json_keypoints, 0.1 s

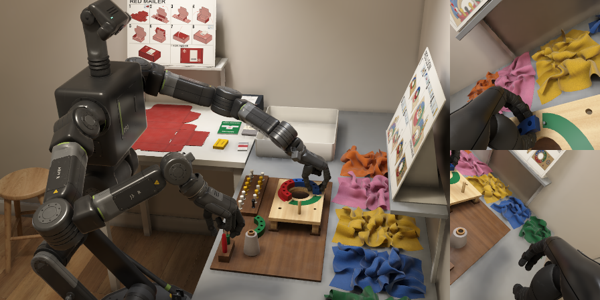R 456 -351 210, 0 0 -100, 98 18 0, 30, tips 15 24 124, 23 69 126, 6 69 125, -10 40 66, -21 39 59. L 652 116 79, 1 -1 -100, -94 -34 -1, 22, tips 15 -27 124, 24 -64 126, 6 -64 125, -10 -43 56, -22 -42 51. Base. Camera 767 -1459 1039, -23 86 -46, 97 23 -5
{"right": {"points": [456.4, -350.9, 329.8, 432.1, -355.6, 209.8, 480.9, -346.5, 209.8], "thumb": [14.8, 24.5, 124.2], "index": [23.4, 68.9, 125.6], "middle": [6.3, 69.4, 125.4], "ring": [-9.8, 39.9, 66.0], "little": [-21.1, 38.8, 59.3]}, "left": {"points": [650.7, 116.6, 199.4, 632.6, 108.7, 79.2, 672.2, 122.9, 79.7], "thumb": [14.9, -27.1, 124.4], "index": [23.8, -64.2, 125.9], "middle": [6.0, -64.2, 125.4], "ring": [-10.1, -43.3, 55.6], "little": [-21.9, -41.5, 50.9]}, "base": [0.0, 0.0, 0.000]}

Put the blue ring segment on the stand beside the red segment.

{"right": {"points": [456.5, -350.9, 329.7, 432.3, -355.6, 209.7, 480.8, -346.6, 209.7], "thumb": [15.0, 24.4, 124.2], "middle": [6.2, 68.8, 125.4], "ring": [-9.9, 39.8, 66.0], "little": [-21.6, 38.8, 59.4]}, "left": {"points": [649.9, 115.6, 213.2, 627.2, 106.4, 93.0, 675.6, 123.2, 93.5], "thumb": [14.9, -22.6, 124.4], "index": [23.8, -69.6, 126.0], "middle": [6.0, -68.6, 125.5], "ring": [-10.1, -42.3, 57.6], "little": [-21.9, -40.5, 51.9]}, "base": [0.0, -0.1, 0.000]}
